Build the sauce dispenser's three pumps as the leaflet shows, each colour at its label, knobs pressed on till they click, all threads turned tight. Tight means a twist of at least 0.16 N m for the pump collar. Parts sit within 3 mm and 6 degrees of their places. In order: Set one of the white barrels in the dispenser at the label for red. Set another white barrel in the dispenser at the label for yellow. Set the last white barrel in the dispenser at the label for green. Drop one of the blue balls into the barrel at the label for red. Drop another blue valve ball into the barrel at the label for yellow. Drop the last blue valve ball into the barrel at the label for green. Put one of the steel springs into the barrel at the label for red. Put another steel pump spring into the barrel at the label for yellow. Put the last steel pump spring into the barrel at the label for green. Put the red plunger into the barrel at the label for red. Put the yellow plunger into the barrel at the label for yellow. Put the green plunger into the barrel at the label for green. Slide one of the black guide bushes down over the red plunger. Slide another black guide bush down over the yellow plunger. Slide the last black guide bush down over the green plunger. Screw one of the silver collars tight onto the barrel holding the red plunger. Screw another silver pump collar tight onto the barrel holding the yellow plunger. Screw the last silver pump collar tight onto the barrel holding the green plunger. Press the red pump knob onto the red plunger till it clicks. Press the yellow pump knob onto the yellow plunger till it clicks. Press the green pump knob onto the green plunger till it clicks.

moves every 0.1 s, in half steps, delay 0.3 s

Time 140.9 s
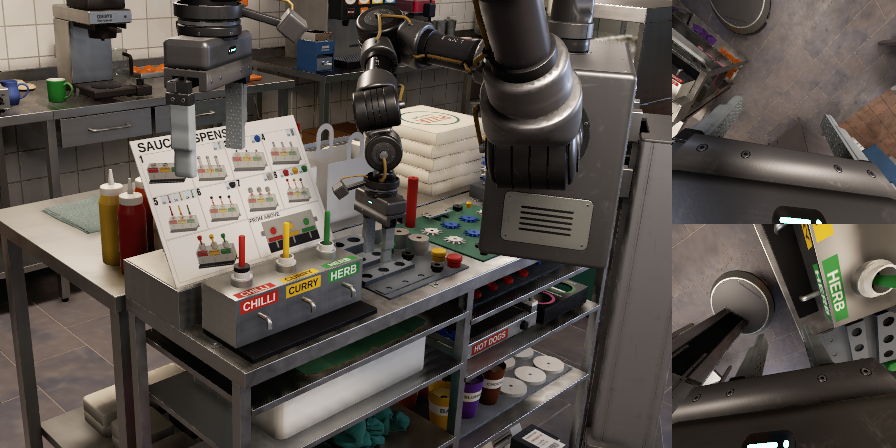C520 R530653623500600500446500584048e528552676 L471559459500600500471500404110e533487443

R563544617500492498500e670546605
R556544621500490500500e686534590
R555544627502490500500e694530572
R554544629502490500500
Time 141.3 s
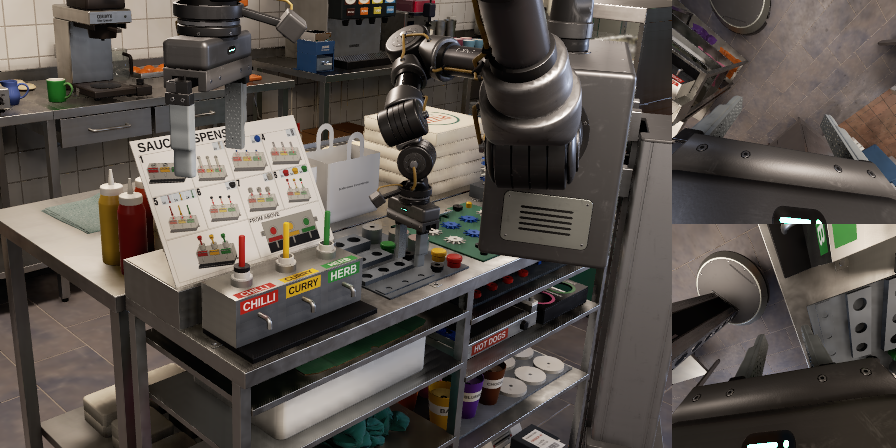C520 R546662642500600499440500580048e549564696 L471559459500600500470500404110e533487443

R552542622502492500500
R546538613500492500500
R537530590500492500500
R527524567
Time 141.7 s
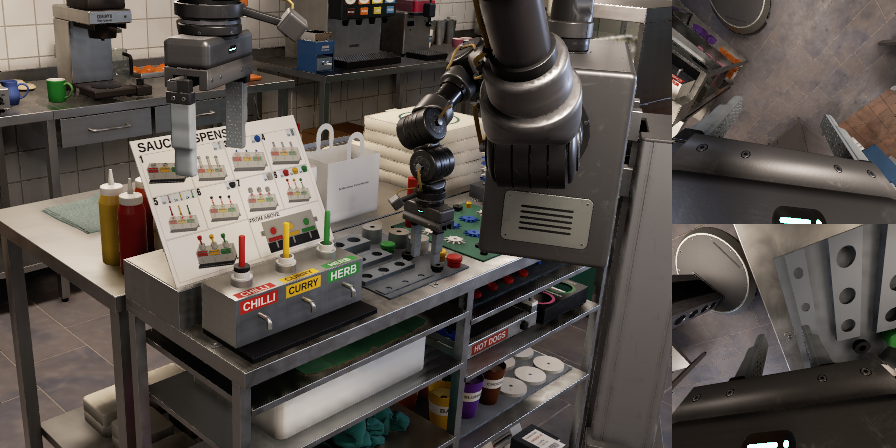C520 R557670666500600500435500576048e585570711 L471559460500600500471500404110e533487443

R516516543501496502500
R510510525
R505504512500498500500
R501500504
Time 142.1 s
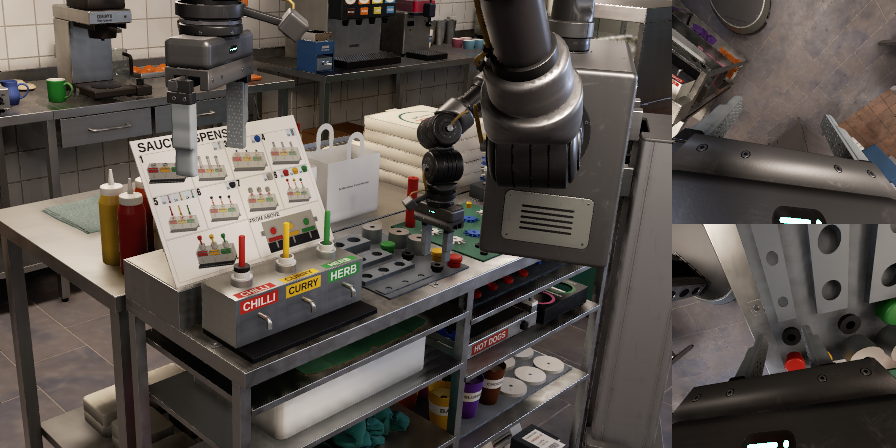C520 R565677685500600500432500573048e605569712 L471559459500600500470500404110e533487443

hold
hold
hold
R500510498
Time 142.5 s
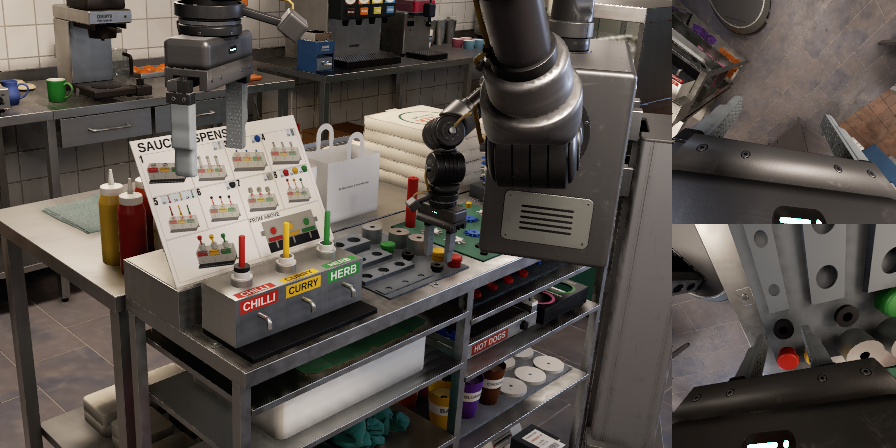C520 R567678688500600500431500572048e608569712 L471559459500600500470500404110e533487443

R502520499
R502528500
R502526500
R500522500
R500516500
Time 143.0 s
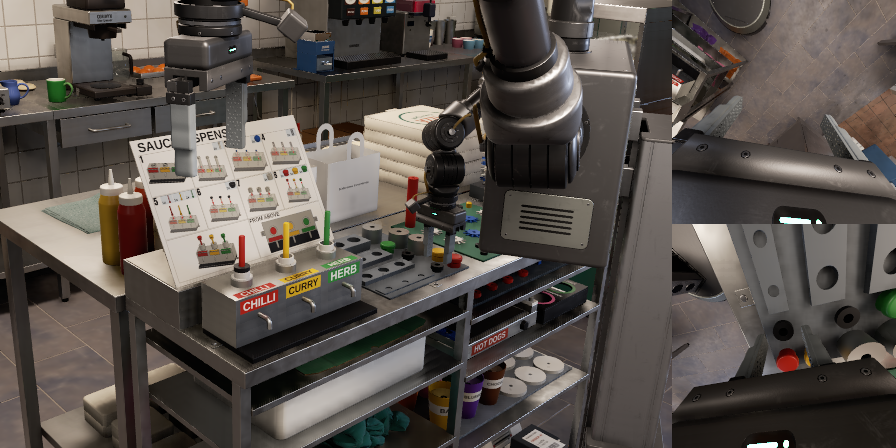C520 R567680688500600500431500572048e607570712 L471559459500600500470500404110e533487443

hold
R500502500
hold
R500500500500500500479
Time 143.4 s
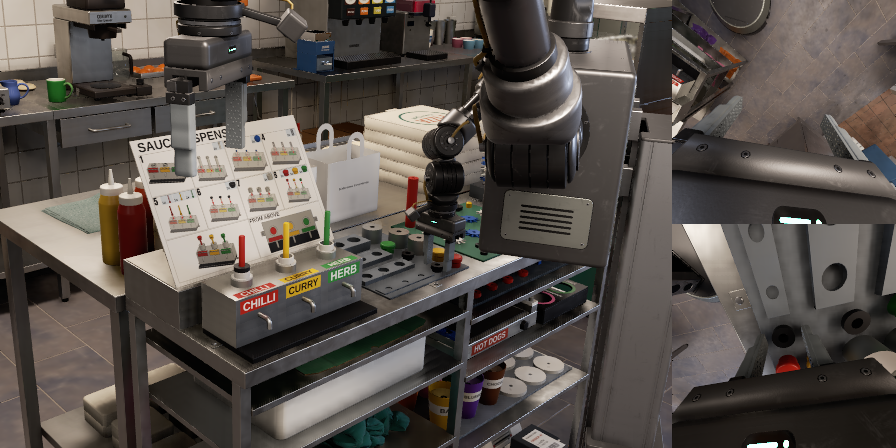C520 R567685688500600500431500572048e605572712 L471559459500600500470500404110e533487443

hold
hold
hold
hold
hold
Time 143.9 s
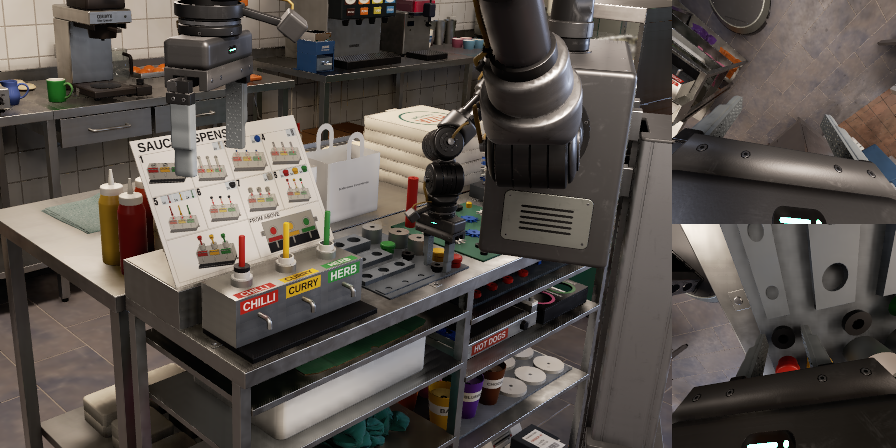C520 R567685688500600500431500572039e605572712 L471559459500600500470500404110e533487443

R500500500500500500496
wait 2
R500480498
R496460493
R478434474
R459424450
R436422428e421480501
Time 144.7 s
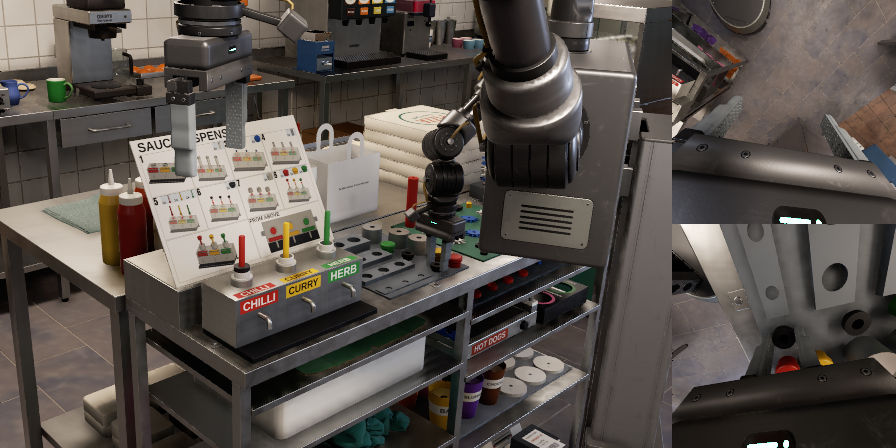C520 R567684688500600500431500572030e605572712 L471559459500600500470500404110e533487443

R421428412e382478495
R409432403
R404434397
R406438398
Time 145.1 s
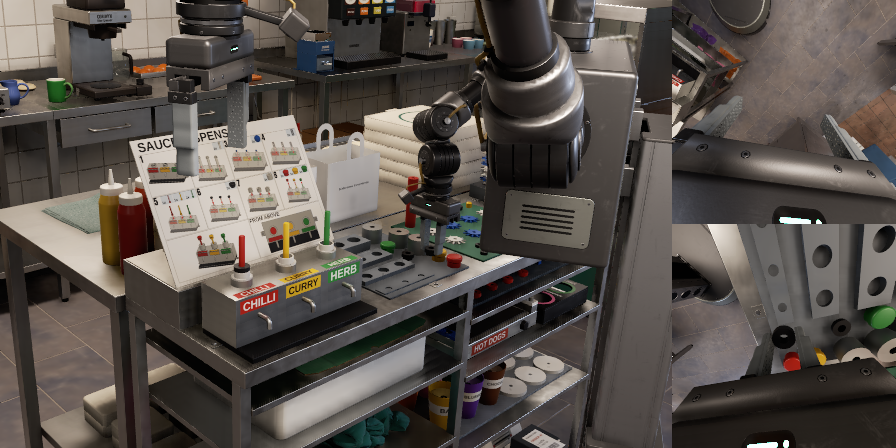C520 R560670680499600500431500573030e600568712 L471559460500600500470500404110e533487443

R414440400500500500500
R417438405e364446435
R418436409e375424425
R407436413e389424418
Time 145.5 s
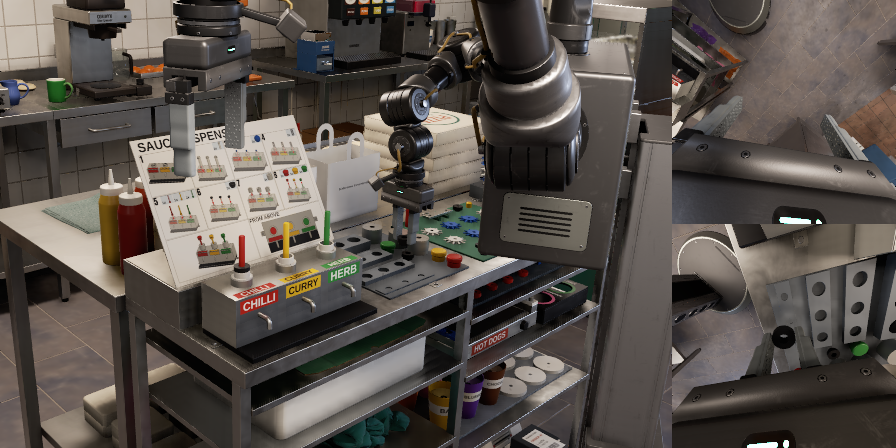C520 R542658661500600500431500572030e571563707 L471559459500600500470500404110e533487443

R397436418
R385438426
R376438436e429438414
R377442448e440434413
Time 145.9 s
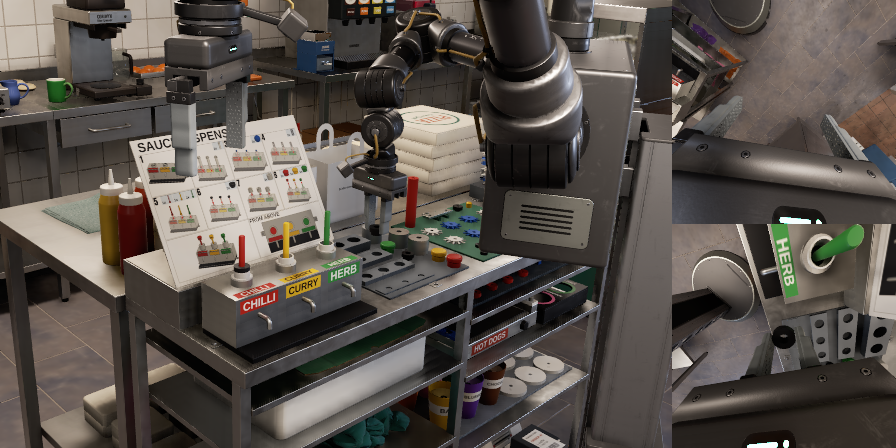C520 R525645643500600500431500572030e546550693 L471559459500600500471500404110e533487443

R382444462
R402454473
R426466483
R451478492
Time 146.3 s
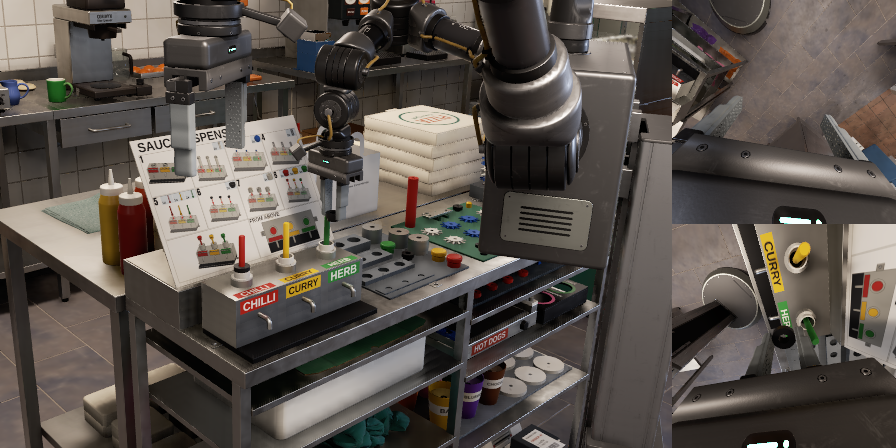C520 R502633630501600500431500572030e531539677 L471559459500600500471500404110e533487443

R469488498
hold
R498498501
hold
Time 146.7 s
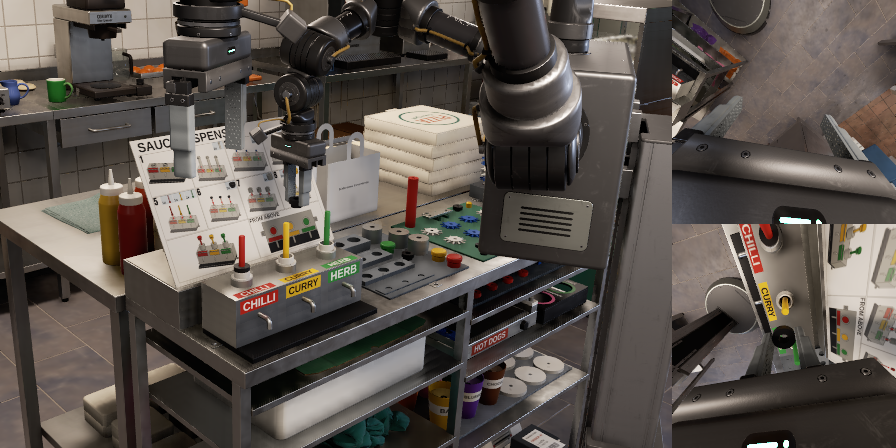C520 R485626626500600500431500572030e526534667 L471559459500600500470500404110e533487443

hold
R500500500
hold
hold
R495518495
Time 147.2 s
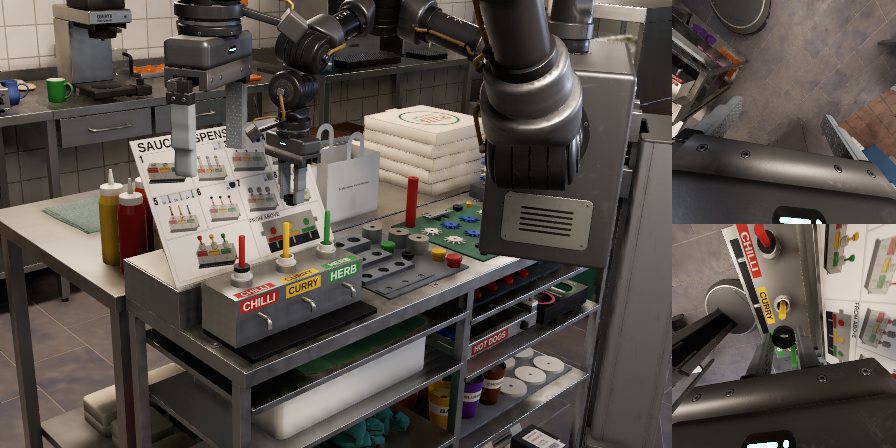C520 R484625626500600500431500572030e525534666 L471559459500600500470500404110e533487443

R490534489
R489544487
R490540491
R495534497
R500526498
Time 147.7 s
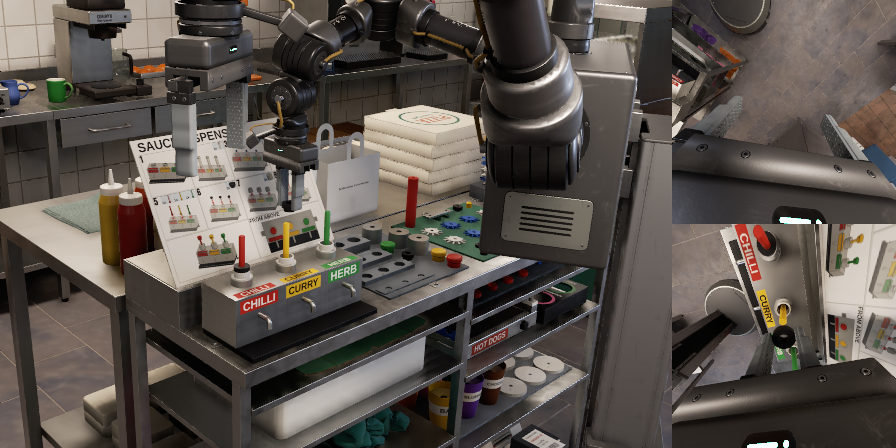C520 R483629625500600500431500572030e524536664 L471559459500600500470500404110e533487443

R502514500
R502506500
hold
hold
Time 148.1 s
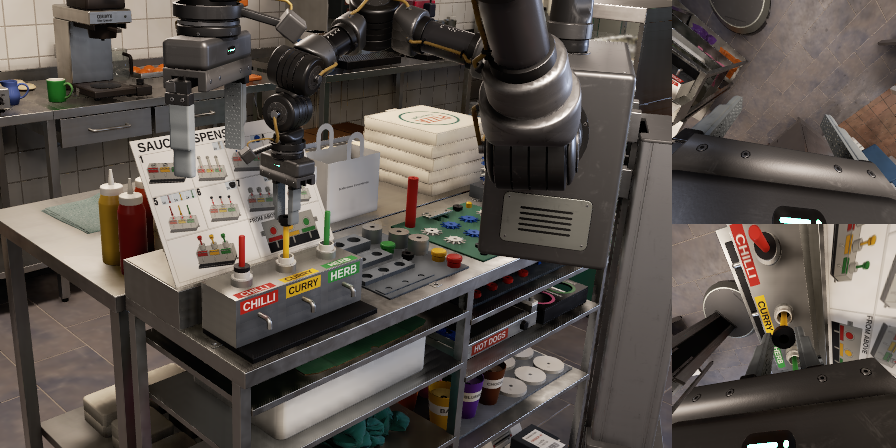C520 R482636624500600500431500572030e522541663 L471559459500600500470500404110e533487443

R500518500
R500536500
R501556502
R501562502
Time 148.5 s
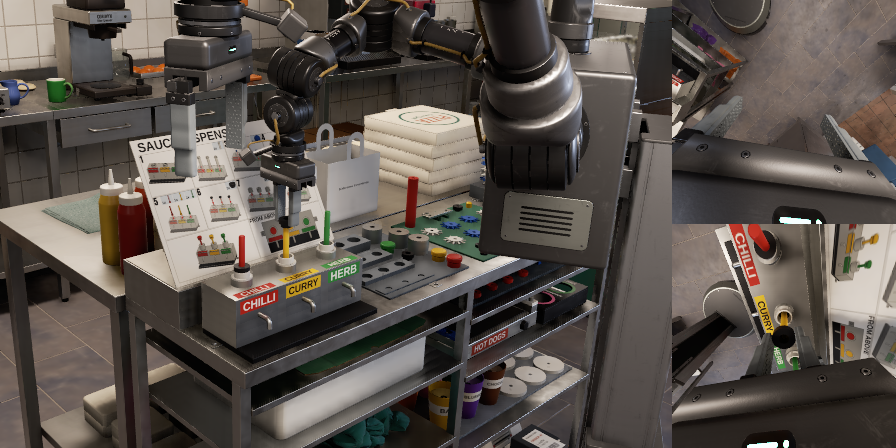C520 R482636624500600500431500572030e521542663 L471559459500600500470500404110e533487443

R501560502
R500552500
R500538500
R500526500
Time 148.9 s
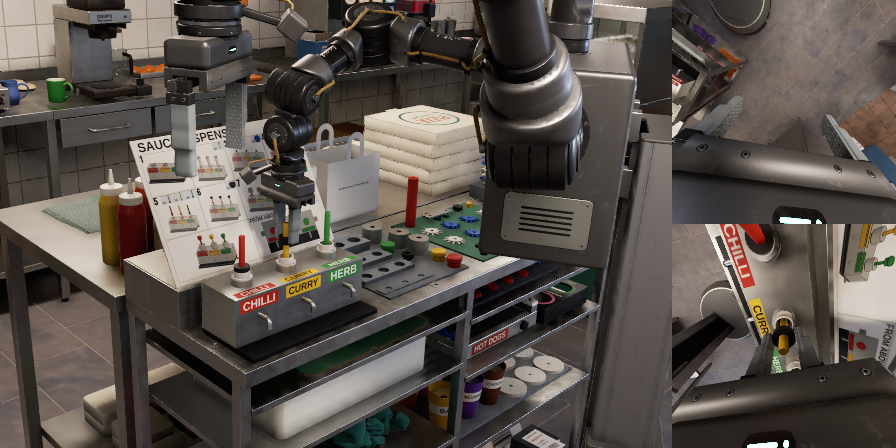C520 R482647624500600500431500572030e520548663 L471559459500600500470500404110e533487443

hold
R500504500
hold
hold
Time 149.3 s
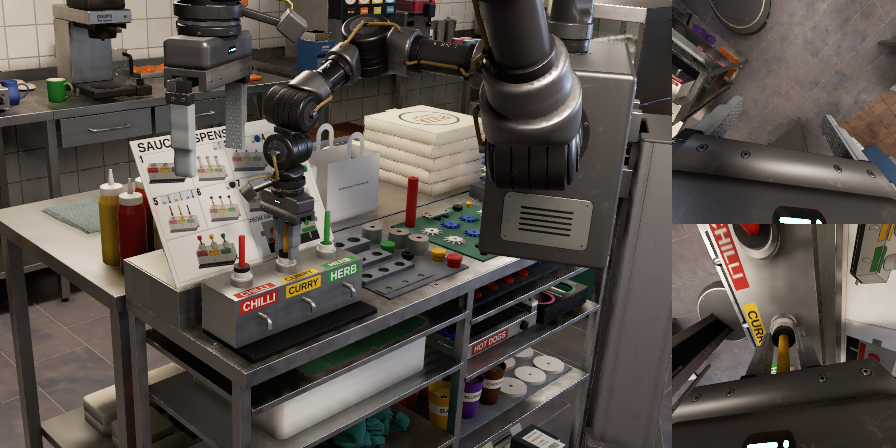C520 R482653624500600500431500572030e519554662 L471559459500600500470500404110e533487443

R500502500
R500500500500500500515
hold
hold
hold
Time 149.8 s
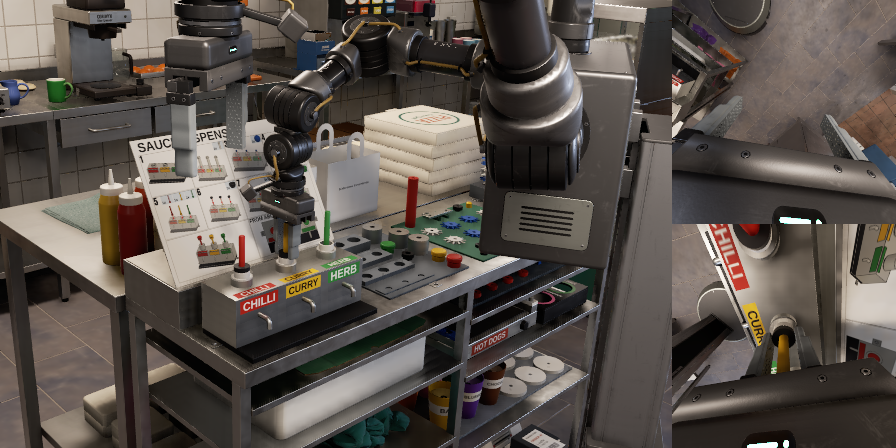C520 R482653624500600500431500572030e519554662 L471559459500600500470500404110e533487443

R500496500
R500482500
R500460500e504466501
R502426500
